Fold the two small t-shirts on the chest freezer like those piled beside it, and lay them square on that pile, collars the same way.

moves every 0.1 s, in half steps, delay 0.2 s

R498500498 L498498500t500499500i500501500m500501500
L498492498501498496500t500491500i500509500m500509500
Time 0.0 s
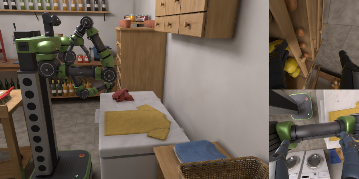C519 R410557559500600500600500509126t500425646i512574647m488574647e458581563 L439710765531588537406534498126t500575645i512426647m488426647e377659685

L494482497502494490500t500488500i500512500m500512500
L493472495503490484500t500489500i500511500m500511500
L491464492502486480500t500489500i500511500m500511500
L490456490503484476500t500489500i500511500m500511500
L488448490503482472500t500489500i500511500m500511500
L488438490504480470500t500489500i500511500m500511500
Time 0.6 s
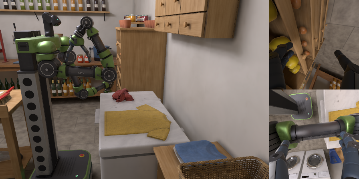C519 R411557559500600500600500509126t500425646i512574647m488574647e458581563 L438706765535585539409540494104t500561646i512440647m488440647e374660683

L486430487504480468500t500494500i500503500m500503500
L488422488505480464500t500492500i500506500m500506500
L488414488505480462500t500497500i500503500m500503500
L488406490505480462500t500497500i500504500m500504500
L490400490503480462500t500494500i500505500m500505500
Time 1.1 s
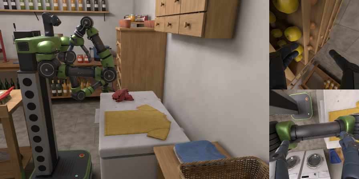C519 R411557559500600500600500509126t500425646i512574647m488574647e458581563 L436692763547574548423561483076t500546646i512453647m488453647e367662677

L489396492503482462500t500482497i500513499m500513499
L491394492505482462500t500494499i500505499m500505499
L491394492505484464500t500505500i500498500m500498500
L490398490504486466500
L490402490506488469500
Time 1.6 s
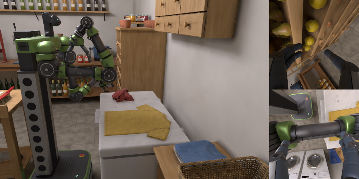C519 R411557559500600500600500509126t500425646i512574647m488574647e458581563 L435671761558558557445580476055t500535645i512463646m488463646e363663674

L490410490506490471500
L490418490505492474500
L490428490505494476500
L491446492503496482500
hold
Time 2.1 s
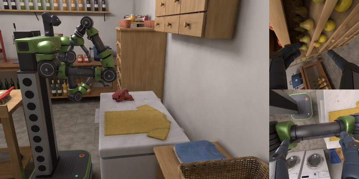C519 R411557559500600500600500509126t500425646i512574647m488574647e458581563 L433652760564543564464590475069t500544646i512457647m488457647e362663673

hold
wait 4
L498496498
hold
hold
hold
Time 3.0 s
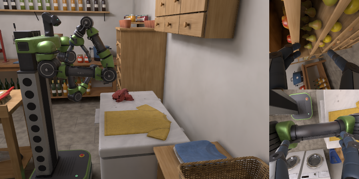C519 R411557559500600500600500509126t500425646i512574647m488574647e458581563 L432646759565539565470592475069t500544646i512457647m488457647e362663673

R496498499
R496492499e500494500 L496490499e502492502
R496478499e500480500 L496478499e502480502
R498464498e500466500 L498462500e502464502
R498448498e500450500 L498448500e503452505
R496438497e500440500 L498438500e505446507
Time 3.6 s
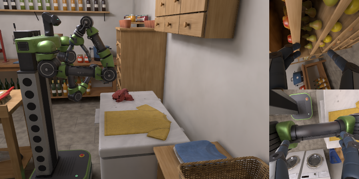C519 R410555559500600500600500509126t500425646i512574647m488574647e458578563 L432644759565539565470592475069t500544646i512457647m488457647e362661673

R496436499e500438500 L498436498e505444507
R496440499e500442500 L498438498e503444505
R498444500e500446500 L498442498e502444502
R498446498e500448500 L498444500e502444502
R498446498e500448500 L498444500e502446500
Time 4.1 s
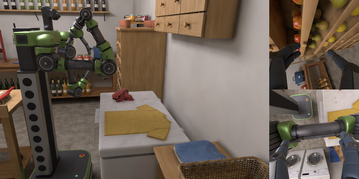C519 R410543559500600500600500509126t500425646i512574647m488574647e458566563 L432632759565539565470592475069t500544646i512457647m488457647e363650674

R498446498e500448498 L498446500e502446500
R496446497e500448500 L498446498e500446500
R496448499e500450500 L498448498e500446500
R496448499e500450500 L498448498e500446500
R498448500e500450500 L498446500e500446500
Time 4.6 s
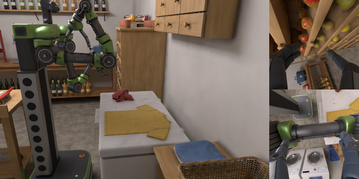C519 R411533559500600500600500509126t500425646i512574647m488574647e458557563 L432622759565539565470592475069t500544646i512457647m488457647e363641674

R498446498e500450500 L498446500e500446500
R498452498e498454500 L498450500e498446498
R496462497e498466500 L496462499e495450493
L496476497e495468493
hold
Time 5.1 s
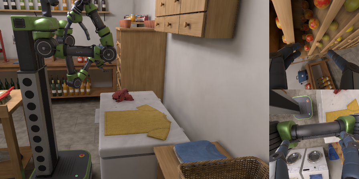C519 R411521559500600500600500509126t500425646i512574647m488574647e458545563 L432610759565539565470592475069t500544646i512457647m488457647e363628674

hold
hold
hold
hold
L498498500
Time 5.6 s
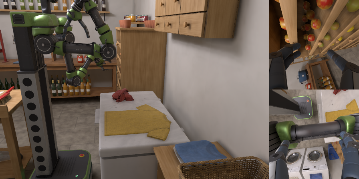C519 R410520559500600500600500509126t500425646i512574647m488574647e458544563 L432609759565539565470592475069t500544646i512457647m488457647e362626673

B501495501
B502485502
B504473503
B505463503
B507453504
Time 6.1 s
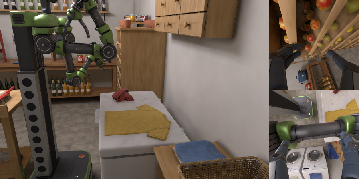C519 R412519555500600499600500509126t500425646i512574647m488574647e460544557 L433609755565539565471592475069t500544646i512457647m488457647e363626667

R500500490 B508445505
B509440507
B510437507
B510435507
B510435507
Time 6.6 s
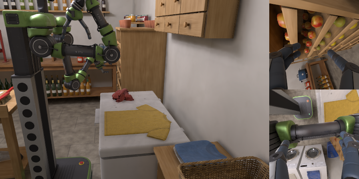C519 R420520525500600500599500511126t500425646i512574647m488574647e468544531 L437609726564539567471592475069t500544646i512457647m488457647e369626638

B509438506
B508443506
B507449505
B507457504
B505467503
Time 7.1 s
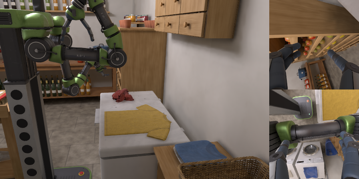C519 R429520497500600500599500513126t500425646i512574647m488574647e476544507 L442608698562538568471592474069t500544646i512457647m488457647e375626612

B503479503
B501490502
hold
hold
hold
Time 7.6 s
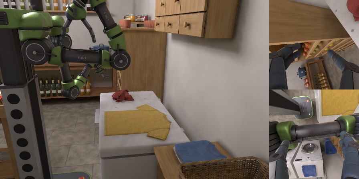C519 R433520486500600500599500514126t500425646i512574647m488574647e480544494 L444608687561538569472592474069t500544646i512457647m488457647e378626597

hold
hold
hold
hold
hold
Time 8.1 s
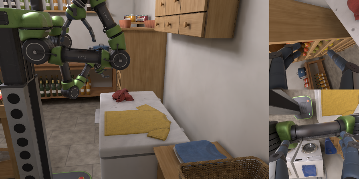C519 R433520486500600500599500514126t500425646i512574647m488574647e480544493 L443609687561539569472592474069t500544646i512457647m488457647e378626598

hold
hold
R496500497499500504500
R495500495498500508500
R491498494499498516500
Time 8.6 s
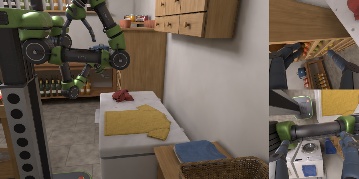C519 R433519486500600500599500514126t500425646i512574647m488574647e480544493 L443609687561539569472592474069t500544646i512457647m488457647e378626597

R489498494498498522500
R487496491497498528500
R485494491495498536500
R484490489496498542500
R484486489495496550500
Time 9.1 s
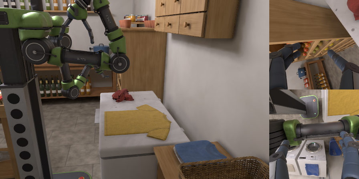C519 R431519485484599497597516515126t500425646i512574647m488574647e480549492 L443609687561539569472592474069t500544646i512457647m488457647e378626597

R486480487495496556500
R490474486494496562500
R499468485495498568500
R507462485494498576500
R519458485494498582500
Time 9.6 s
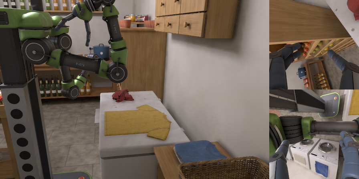C519 R428515483447584493583554516126t500425646i512574647m488574647e477563490 L443609687561539569472592474069t500544646i512457647m488457647e378626597

R534454484495498589500
R552452483496498593500
R572452483498500597500
R595458483499500604500
R619470482498502607500
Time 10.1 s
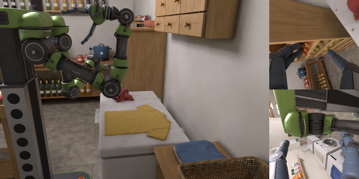C519 R433505480410543490541590514126t500425646i512574647m488574647e470578486 L443609687561539569472592474069t500544646i512457647m488457647e378626597

R644486481499502612500
R667510479498502616500
R688540477499502620500
R702578476499502624500
R715620472500500628500
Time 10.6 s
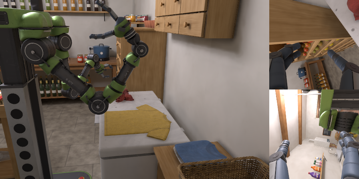C519 R461499477406467491466593513126t500425646i512574647m488574647e455599482 L443609687561539569472592474069t500544646i512457647m488457647e378626597

R724666467501492635500
R725702472509474636500
R714716486520450632500
R697716513534428621500
R676714548546414611500
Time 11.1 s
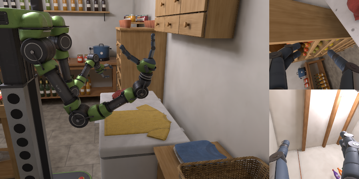C519 R508526471471405487404528508126t500425646i512574647m488574647e430617479 L443609687561539569472592474069t500544646i512457647m488457647e378626597

R651720584553408604500
R623728615558406601500
R590728625559410599500
R561714605559422595500
R540686557554444588500
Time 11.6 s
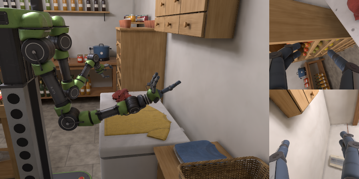C519 R546577486565431469429460442126t500425646i512574647m488574647e412623482 L443609687561539569472592474069t500544646i512457647m488457647e378626597

R527654497548470580500
R517628444541496575500
R505612409536514570500
R494600393536526568500
R487584396541532565500
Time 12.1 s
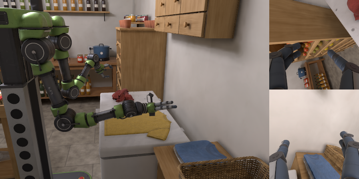C519 R553609489595483473468456416126t500425646i512574647m488574647e409624481 L443609687561539569472592474069t500544646i512457647m488457647e378626597

R497554430552530561500
R518502499565516553500
R541448575573496543500
R547402635573478534500
R540378664566464527500
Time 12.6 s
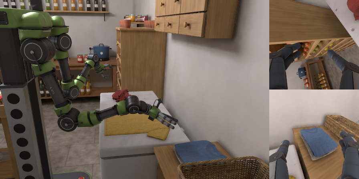C519 R555621478585539465472479407126t500425646i512574647m488574647e420621479 L443609687561538569472592474069t500544646i512457647m488457647e378626597

R523372667558458527500
R505390645545456531500
R491432602529458540500
R483486546511466547500
R477536494497474550500
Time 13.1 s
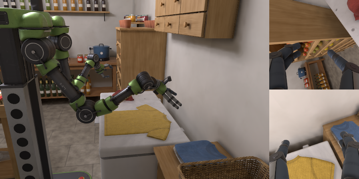C519 R560601508579562503495511401126t500425646i512574647m488574647e438612482 L443609687561539569472592474069t500544646i512457647m488457647e378626597

R474566454486482550500
R468578435482486550500
R465576428483488546500
R463568428484490544500
R462558434487492538500
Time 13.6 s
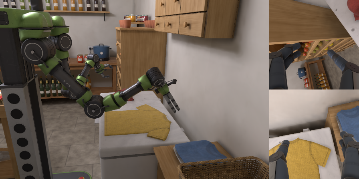C519 R554612503549587510508507401126t500425646i512574647m488574647e450603479 L443609687561539569472592474069t500544646i512457647m488457647e378626597

R462548442487492534500
R467538451490494529500
R471528460491494525500
R476520467494496519500
R482514478495498513500
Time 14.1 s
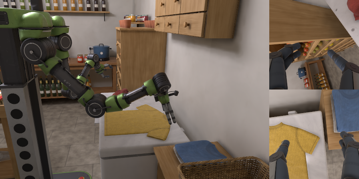C519 R546622492527596504513501401126t500425646i512574647m488574647e453600475 L443609687561539569472592474069t500544646i512457647m488457647e378626597

R489506486498498508500
hold
hold
hold
hold
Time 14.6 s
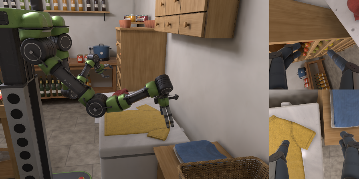C519 R544624489520598503515500401126t500425646i512574647m488574647e454600474 L443609687561539569472592474069t500544646i512457647m488457647e378626597

hold
R496498499
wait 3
L502500492497498495500t500498500i500502500m500502500
L507502485493496493500t500489500i500511500m500511500
L510502478490494490500t500488500i500512500m500512500
L513502472488494488500t500488500i500512500m500512500
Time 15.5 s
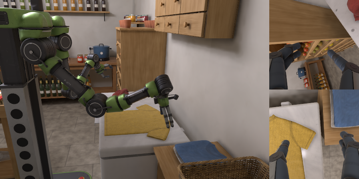C519 R544624489520598503515500401126t500425646i512574647m488574647e454600474 L444609687561538569473592473068t500543646i512458647m488458647e378626597

L514504468487492485500t500493499i500506499m500506499
L517506467485492485500t500497500i500503500m500503500
L517506465483492484500t500493498i500506499m500506499
L518506461481492484500t500484495i500512497m500512497
L516506458479490484500t500496499i500503499m500503499
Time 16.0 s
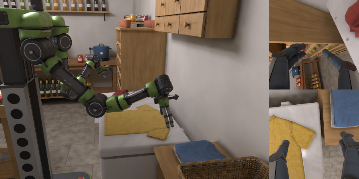C519 R544624488520598503515500401126t500425646i512574647m488574647e454600474 L447610681561539569483591463042t500530645i512471646m488471646e377626595

L517508454477490483500t500505502i500497501m500497501
L517510452474490485500
L518510450472488485500t500506502
L518510448472488487500
L516512448470488486500
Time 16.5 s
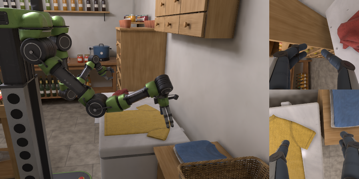C519 R544624488520598503515500401126t500425646i512574647m488574647e454600474 L451612672561543567496585448037t500527645i512473646m488473646e375626592

L516512446470490486500
L515512444468490488500
L517512444467490490500
L515514444467488492500
L515514444467488494500
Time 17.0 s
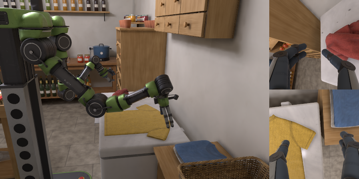C519 R544624488520598503515500401126t500425646i512574647m488574647e454600474 L455614661560551562509572431039t500529646i512473647m488473647e374627589

L515514444467490494500
L513512443466490496500
L513512443466492496500
L511510445468492498500
L511510445468492498500
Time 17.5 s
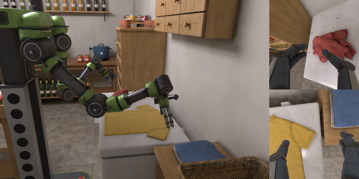C519 R544624488520598503515500401126t500425646i512574647m488574647e454600474 L459618648557564552519551416039t500529646i512473647m488473647e373627588

L508510449469492500500
L508508449471494501500
L507508452473494503500
L507506454475496503500
L504506458477496504500
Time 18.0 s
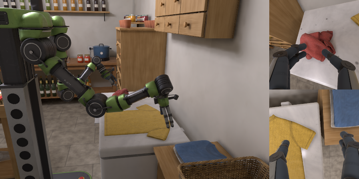C519 R544624488520598503515500401126t500425646i512574647m488574647e454600474 L461620638555573541523534409039t500529646i512473647m488473647e373627588

L502506460477496504500
L501504464479496504500
L500504469483496503500
L500502480489498502500
hold
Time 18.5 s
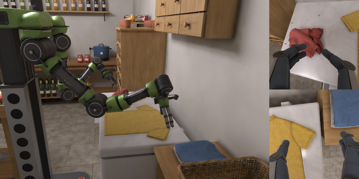C519 R544624488520598503515500401126t500425646i512574647m488574647e454600474 L462622628551580530526519405039t500529646i512473647m488473647e373627589

hold
L498498498
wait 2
Rt500508500i500492500m500492500 L499500485498500502500
R498500500t500512500i500488500m500488500 L501500474495500503500
R498502500500500502500t500511500i500489500m500489500 L502500460495500505500
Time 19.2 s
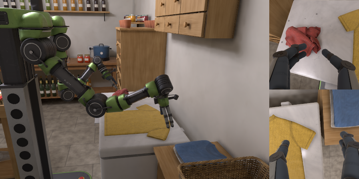C519 R544624488520598503515500401126t500425646i512574647m488574647e454600474 L462622627551581528526517405039t500529646i512473647m488473647e373627589

R498506500t500511499i500490499m500490499 L501502451495500507500
R498506500499500504500t500511500i500489500m500489500 L502502445493500507500
R498506500t500511500i500489500m500489500 L503502442493500507500
R498506502t500512500i500488500m500488500 L504502438491502506500
R496506501500500502500t500511500i500489500m500489500 L502504435490502508500
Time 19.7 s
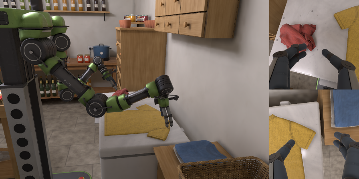C519 R544625488519598503515500401094t500444646i512555647m488555647e454599474 L462622618547585525525514404039t500529646i512473647m488473647e372627588

R496508501499500504500t500511500i500489500m500489500 L503504431490502508500
R498508500t500512500i500488500m500488500 L504504427490500510500
R498508500499500504500t500512500i500488500m500488500 L505506422490500510500
R498508502499500504500t500512500i500488500m500488500 L505506420490500510500
R498508502t500504499i500497499m500497499 L504508417490500510500
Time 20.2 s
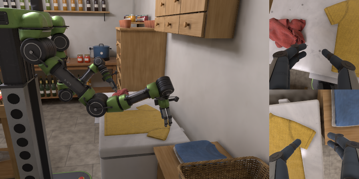C519 R544627489517599503515500401064t500459646i512540647m488540647e455599474 L463623605543588520524510403039t500529646i512473647m488473647e372627588

R498510502499500504500t500514497i500489498m500489498 L504508415488502512500
R498510502499500504500t500504499i500497499m500497499 L505508411488502512500
R498510502499500504500t500513497i500490498m500490498 L503508409488500512500
R500510502499500504500t500496501i500501501m500501501 L504510407488500512500
R500510502499500504500 L504510407488500512500
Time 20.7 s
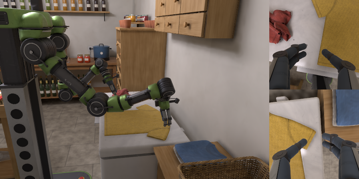C519 R544629489514599502515500401035t500475644i512527646m488527646e455598475 L465625588535593513523505403039t500529646i512473647m488473647e374627588

R498510502499500504500t500493502 L504512405488502512500
R498510502499500504500 L504512405490502512500
R498510502499502504500 L504512405491502513500
R500510502499502504500 L502512405494504511500
R498510502499500504500 L502514405496504509500
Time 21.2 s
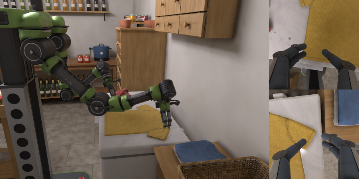C519 R544632489511599502515500401039t500471645i512527646m488527646e456597475 L466628566526597505523499403039t500529646i512473647m488473647e379626587

R498510502499500504500 L500514404498504510500
R498510502499500504500 L500516406498504510500
R498510502499500506500 L498516406498504510500
R498510502 L497516410498504510500
R498508502499500504500 L496516412498504510500
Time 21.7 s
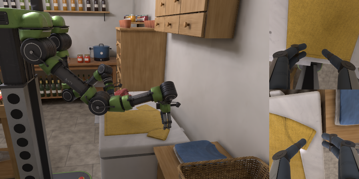C519 R544634489508600501514500401039t500471645i512527647m488527647e457596475 L466631548519598503521499402039t500529646i512473647m488473647e384626584

R498508502499500504500 L496516414498504510500
R498508502499500504500 L495518418496502509500
R498508502499500504500 L495518420496502509500
R498508502 L494516424496504509500
R498506502500500502500 L494516426498504508500
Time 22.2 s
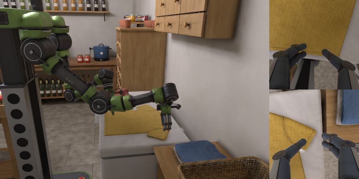C519 R544637489505600501514500401039t500471645i512527647m488527647e458595475 L466635530512599502518500402039t500529646i512473647m488473647e390624579

R498508502499500504500 L495516430498504508500
R497506504 L494516436498502508500
R497506504 L495514440498502508500
R497506504500500502500 L494512444499502506500
R498506502500500502500 L496512448499502506500
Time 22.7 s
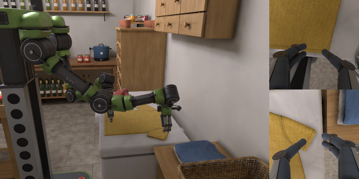C519 R544639489502600500514500401039t500471645i512527647m488527647e459594475 L465639513505600501516500401039t500529646i512473647m488473647e396622572

R498504502500500502500 L495510452
R498502502500500502500 L494510458497502504500
L495506471497502504500
hold
hold
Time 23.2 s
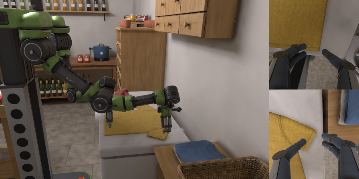C519 R544640489500600500514500401039t500471645i512527647m488527647e460593475 L464641504501600501515501401039t500529646i512473647m488473647e398621568

R498498502
hold
hold
R498498502
hold
R497498504 L497498504
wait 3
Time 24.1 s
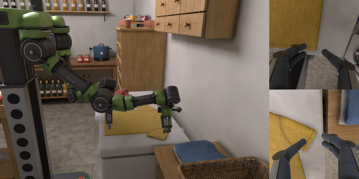C519 R544640489500600500514500401039t500471645i512527647m488527647e460593475 L464642502500600500514500401039t500529646i512473647m488473647e399620567

R493504507 L495506505t500499500i500501500m500501500
R488512512t500505499i500497499m500497499 L494512509t500495499i500503499m500503499
R484520519t500502500i500499500m500499500 L492518511t500499500i500501500m500501500
R482524521t500506499i500495499m500495499 L491520513
R479526523t500499500i500501500m500501500 L490524512t500501500
R479526523i500500501m500500501 L489524514
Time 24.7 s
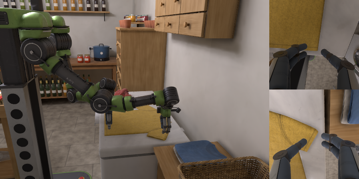C519 R542643491500600500514500401035t500474645i512526646m488526646e458595477 L464644503500600500514500401035t500526645i512474646m488474646e397621569

R482528521t500498501 L490526512
R482530519 L490526512
R487528516 L492526509
R490526512 L495524507
R493522507 L497522506
